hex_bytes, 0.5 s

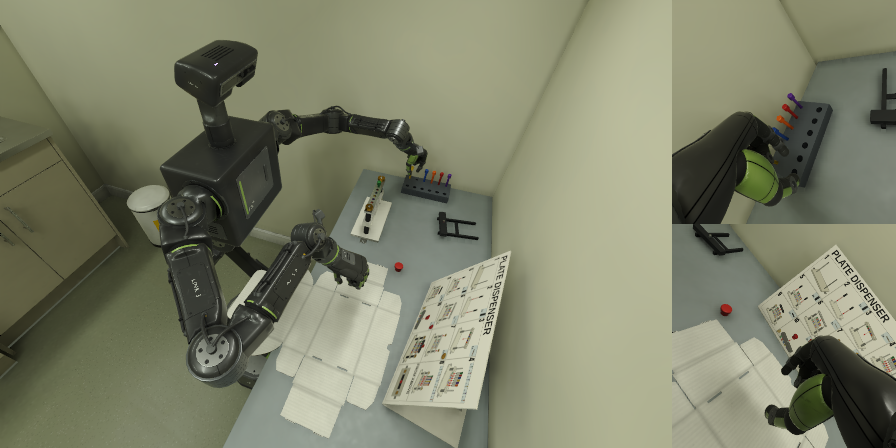R 49 724 486, 0 100 0, 100 0 1, 28, tips 15 17 124, 15 76 125, 6 43 74, -10 40 66, -21 39 59. L 317 741 1013, 1 100 1, -86 1 -50, 14, tips 15 -26 124, 15 -67 126, 7 -43 73, -10 -40 66, -21 -40 59. Base. Camera 897, 1 72 70, 100 -1 0

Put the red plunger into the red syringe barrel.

800800800800800800B6F8008008008008008008008008008008008008008008008822CA93A7C77EE3B3DB480080080080080080080080080080080080080780580E800800800
